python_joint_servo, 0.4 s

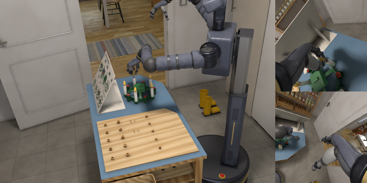R joints 125 45 -81 107 -89 97 -118, 481 -167 480, 0 0 -100, 100 0 0, 96, tips 15 -12 123, 21 106 124, 4 106 125, -13 107 122, -28 104 102. L joints 84 21 -94 89 48 -81 88, 621 55 138, 0 0 -100, -97 -25 0, 10, tips 14 -34 124, 24 -58 125, 6 -60 125, -10 -43 56, -22 -42 51. Torso joints 741. Base. Camera -154 1746 1161, 35 -77 -54, -93 -36 -8
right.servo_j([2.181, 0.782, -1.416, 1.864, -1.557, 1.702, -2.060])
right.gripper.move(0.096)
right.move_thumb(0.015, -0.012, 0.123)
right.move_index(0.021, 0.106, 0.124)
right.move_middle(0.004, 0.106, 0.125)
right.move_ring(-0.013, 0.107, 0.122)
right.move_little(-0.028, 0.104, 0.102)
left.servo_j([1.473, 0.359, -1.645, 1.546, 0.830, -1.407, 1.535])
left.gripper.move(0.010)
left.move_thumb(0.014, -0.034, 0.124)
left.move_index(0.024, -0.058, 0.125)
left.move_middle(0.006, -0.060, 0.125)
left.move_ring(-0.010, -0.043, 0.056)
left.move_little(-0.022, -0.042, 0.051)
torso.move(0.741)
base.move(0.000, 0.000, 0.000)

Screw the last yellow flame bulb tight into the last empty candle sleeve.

right.servo_j([2.175, 0.787, -1.419, 1.875, -1.562, 1.696, -2.055])
left.servo_j([1.468, 0.355, -1.661, 1.536, 0.824, -1.390, 1.544])
left.gripper.move(0.000)
left.move_thumb(0.015, -0.045, 0.120)
left.move_index(0.023, -0.051, 0.123)
left.move_middle(0.006, -0.055, 0.123)
left.move_ring(-0.011, -0.043, 0.056)
torso.move(0.744)
